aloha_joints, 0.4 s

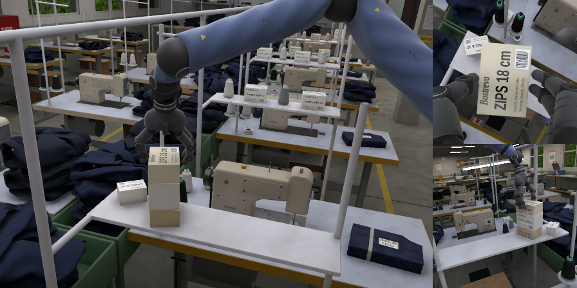R joints -24 137 -8 84 -66 31 -61, 634 -875 208, -10 -29 -95, -94 35 0, 99, tips 0 -61 177, 15 60 179, -15 60 178. Torso joints 735. Camera 996 72 670, -45 -81 -38, -88 47 5
[-0.417, 2.394, -0.145, 1.459, -1.144, 0.536, -1.059, 0.65, 0.000, -0.061, 0.177, 0.015, 0.060, 0.179, -0.015, 0.060, 0.178, 0.735]

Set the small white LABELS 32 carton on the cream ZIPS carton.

[-0.370, 2.383, -0.138, 1.381, -1.154, 0.574, -1.383, 0.56, 0.000, -0.054, 0.177, 0.015, 0.049, 0.179, -0.015, 0.056, 0.178, 0.735]
